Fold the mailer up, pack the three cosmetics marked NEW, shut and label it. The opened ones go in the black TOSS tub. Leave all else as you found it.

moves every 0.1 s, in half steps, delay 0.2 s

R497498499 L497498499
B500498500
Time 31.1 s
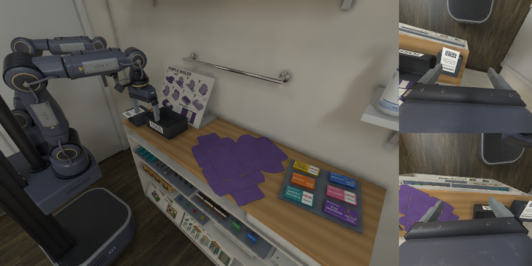C535 R437606426500600500417500556110e370545387 L367609513500600500417500556110e292549490

B500494499
B500487498
B501480497
B501474496
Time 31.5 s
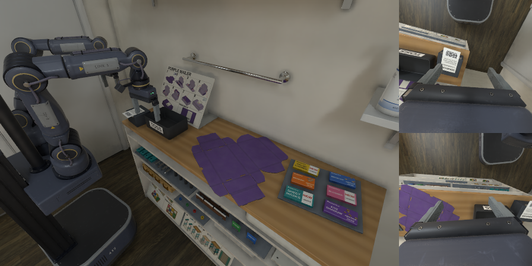C535 R439606425500600500417500556110e370545386 L369609512500600500417500556110e293549489

B501467495
B501462495
B501455494
B501451493
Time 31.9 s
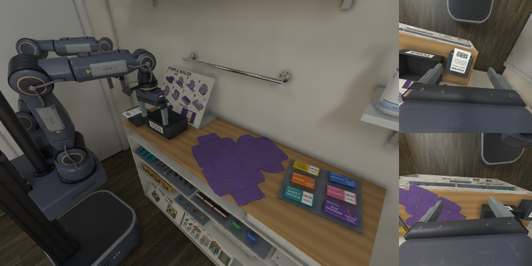C535 R451606415500600500418500557110e383545377 L382609503500600500418500557110e307549481

B502447492
B502442492
B502439491
B501434491
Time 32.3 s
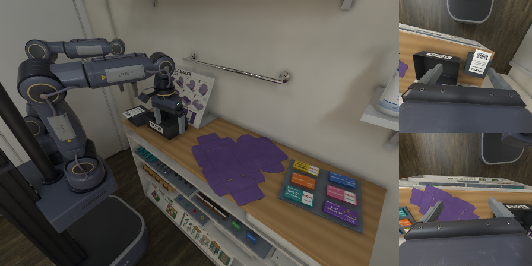C535 R468606402500600500419500559110e396545367 L401609491500600500419500559110e322549472

B501432490
B502429490
B502429490
B502428490
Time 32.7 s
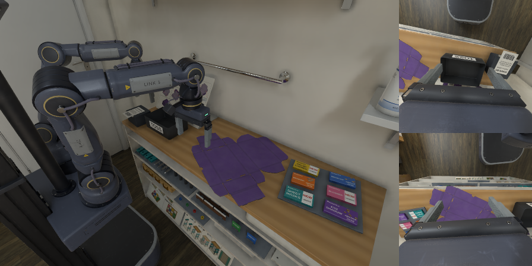C535 R491606381500600500421500561110e418545349 L427609472500600500421500561110e347549456

B502427489
B502427489
B502428490
B502428490
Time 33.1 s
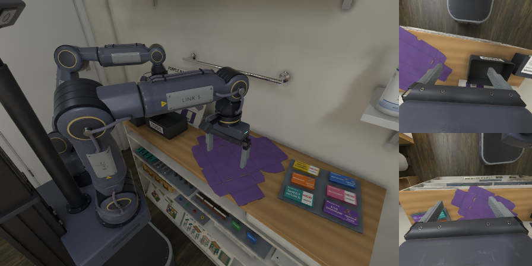C535 R516606358500600500423500564110e442545328 L455609451500600500423500564110e374549438

B501430490
B501435490
B502438491
B502441492
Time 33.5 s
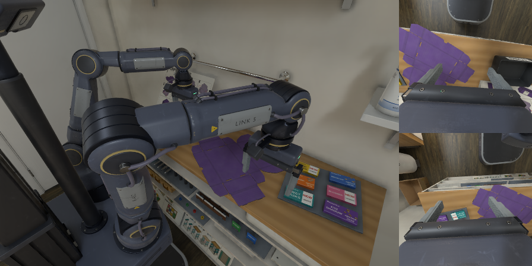C535 R540606334500600500425500566110e465545307 L481609429500600500425500566110e401549418

B501445492
B501449492
B501454493
B501459494
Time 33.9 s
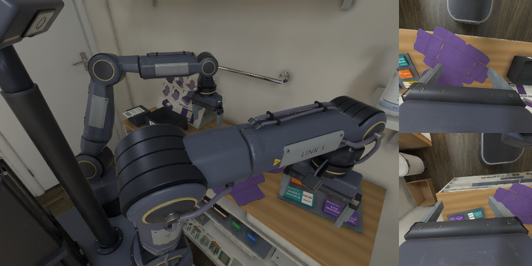C535 R560606313500600500427500568110e487545285 L504609409500600500427500568110e426549398

B501465495
B501472496
B501478497
B501485498
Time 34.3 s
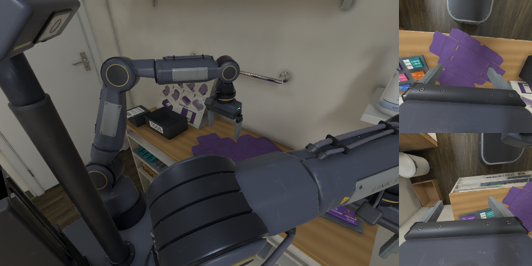C535 R571606301500600500428500569110e496545276 L516609399500600500428500569110e437549390

B500491499
hold
hold
hold
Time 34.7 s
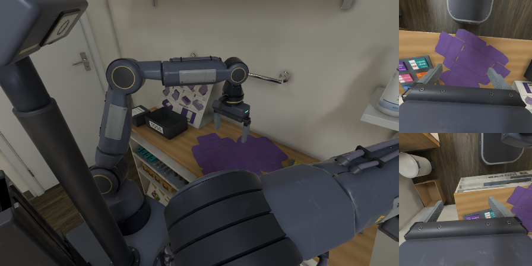C535 R575606297500600500428500570110e501545270 L521609394500600500428500570110e443549385

hold
hold
hold
hold
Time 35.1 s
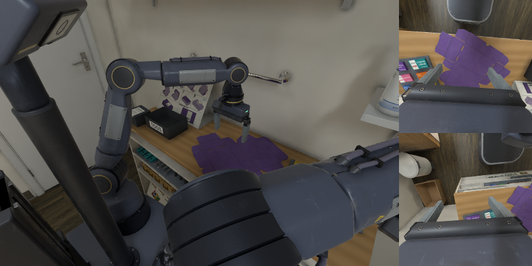C535 R575606297500600500428500570110e501545270 L521609395500600500428500570110e443549385

R481512540504488500460 L475508505503516496460
R466526583508474498460 L454518507505532493460
R459528599510470497460 L444522511507536492460
R459528599512470498460 L444522511507536492500
R461530598512470498460 L446522510507538492460
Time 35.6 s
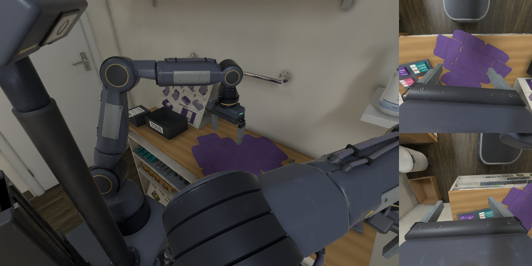C535 R571609306500600503422498563102e501545270 L516611395502600502437500578110e437547386

R460530596512470498460 L448522509507538492460
R460530596512470498460 L448522509507536492460
R461530598512470498460 L446522510507536492460
R461530598510470497460 L446520510507538492460
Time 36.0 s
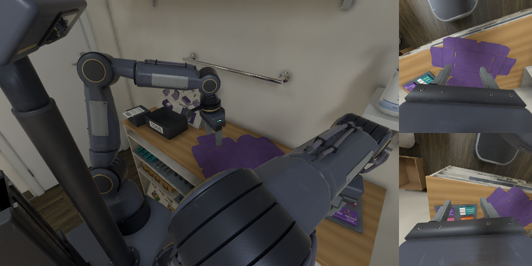C535 R563616327500599511410495544070e504545271 L505616397510599505461499592070e422544387

R458530597510470497460 L448522509507538492460
R460528596512470498470 L448522506507536492469
R460530596512470498500 L447522507507536492500
R460530593512470498500 L447520507507536492500
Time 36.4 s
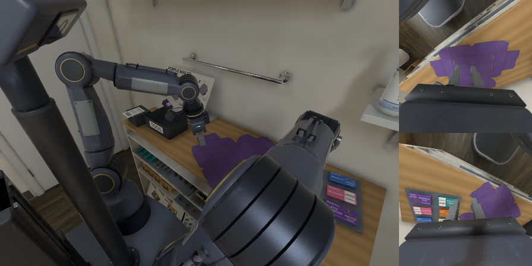C535 R555623348499598518403495522030e511546276 L494621400518598506488496599017e408544387

R460530596512470498500 L447520507507536492500
R461528598512470498500 L447522507507538492500
R461530598512470498500 L447522507507538492500
R460530596512470498500 L447522507507538492500
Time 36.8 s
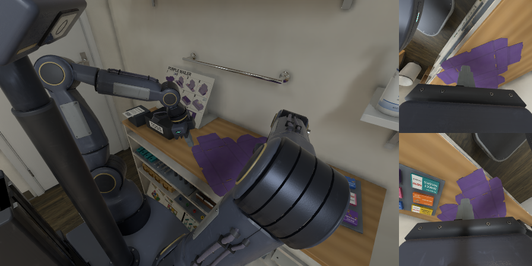C535 R546629369495596526400495499000e520548286 L483626401526596505515491598000e394546384

R461530595512470498500 L447522507508536493500
R461528598512470498500 L446522505508538493500
R463528594510474497500 L447520504507538492500
R463528594506484499500 L447520504507536492500
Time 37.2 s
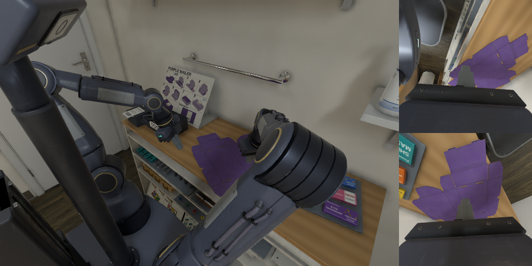C535 R537637393489594533404498473000e531554304 L470632403534594501544483588000e380549377

R465528586 L452520504507534492500
R477518554 L470512503504522495500
R494504517
L498500497
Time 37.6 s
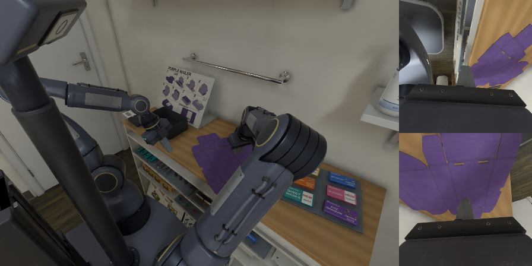C535 R530643411486593534407499463000e534560318 L460636405539592496562476575000e373552374

hold
hold
hold
R500498496 L501498497
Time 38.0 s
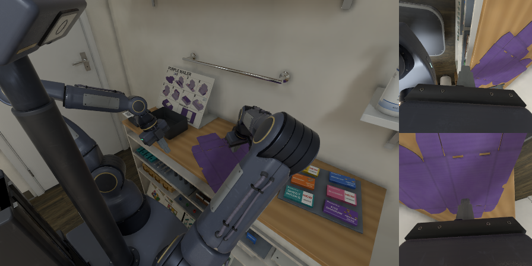C535 R529644413486593535407500464000e534560320 L459637405539592496564476573000e372553373

hold
L499498498
hold
R499498498 L499498498
hold
R499502498 L499502498e495508503
R499514498e503518498 L499516498e496520505
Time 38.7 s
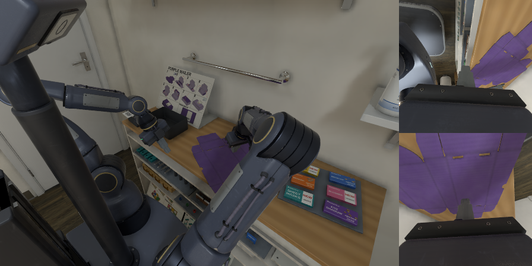C535 R529644413486593535407500464000e534560320 L459637405539592496564476573000e372553373

R499530498e503534498 L499532498e498532501
R501544497e503542501 L499544498e503538501
R501554497e502546503 L499552498e505540502
R499546498e501544502 L501546497e503540501
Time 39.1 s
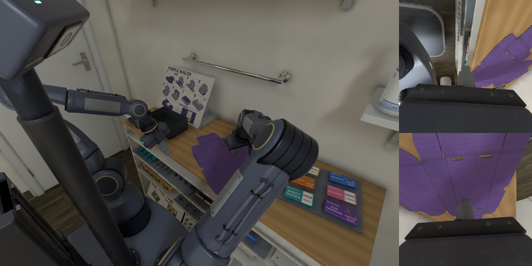C535 R529648413486593535407500464000e534564320 L459642405539592496564476573000e371557374

R499540498e500542500 L499540498e500542500
R499538498e499542498 L499538498e497544499
R499528498e498540497 L499528498e494546497
R499512498e498522497 L499512498
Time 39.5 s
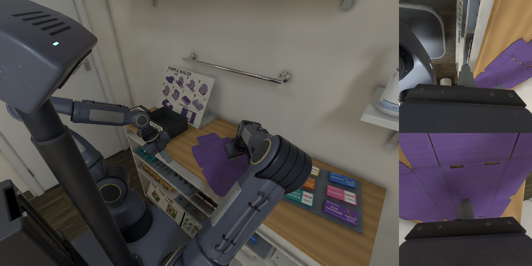C535 R529659413486593535407500464000e534574320 L459652405539592496564476573000e372566374

R499500498e499506498
Re501498502
hold
hold
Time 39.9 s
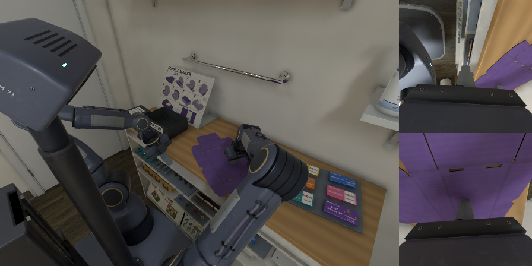C535 R529661413486593535407500464000e534579319 L459655405539592496564476573000e371572374

R501518497 L506510494503508498500
R501532497 L514518492504516495500
R502526499 L517522490503518496500
R498514497 L516522491503518496500
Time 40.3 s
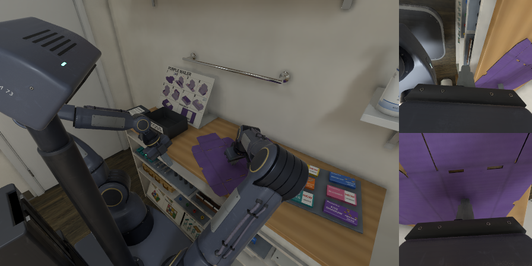C535 R529664413486593535407500464000e534579320 L460656404540591496567474570000e372571374

R486514483499500498500 L516524491504518495500
R470514466 L516524491504518495500
R458514453 L515522489504518495500
R457514451497500502500 L516520491504518495500
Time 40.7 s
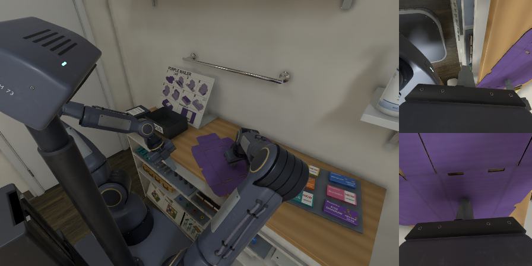C535 R528665411487592536407501464000e534579319 L464662403542590492575470559000e377569378

R456514449 L516522491503516496500
R457514451 L515522489503516496500
R457514451 L513522490504518495500
R460516453 L514522492504518495500
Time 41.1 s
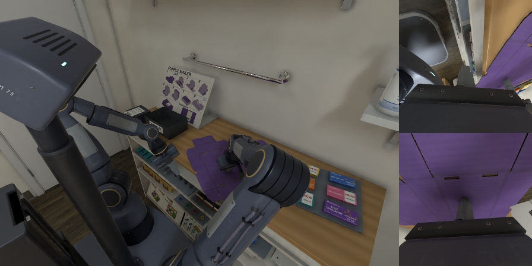C535 R520665403488592537407502464000e530574313 L467667401543589488581467548000e385566381

R477518471 L516522491504518495500
R493520492 L514520492504516495500
R499520498 L509512495
hold
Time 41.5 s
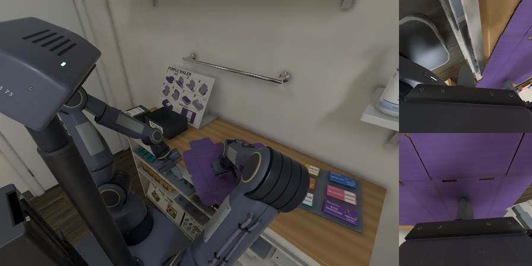C535 R515665397487592537407501464000e527571308 L471672399544588485586463534000e397563384

L499498498500502500500
hold
hold
hold
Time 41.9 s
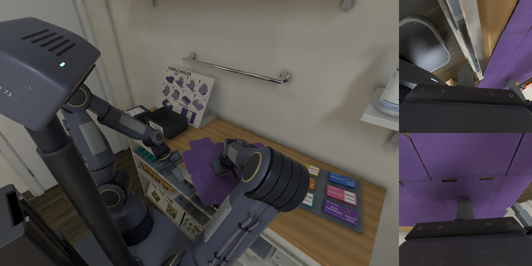C535 R515665397487592536407501464000e528571309 L471673398544588484587462533000e398563385

hold
L503500501
hold
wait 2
R492518486
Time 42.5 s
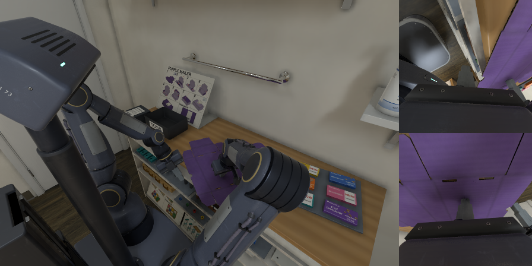C535 R515665397487592536407501464000e528571309 L471673399544588484587462533000e398563385

R484518475 L498500501500502500500
R477518463 L497500502
R477520463 L497500502500504500500
R483520473
R489520485 L497500499500502500500
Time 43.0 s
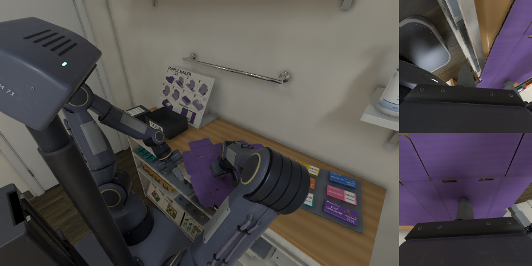C535 R513665394487592537407502464000e526570306 L471673399544588484587462532000e398563385

R494520490
hold
hold
hold
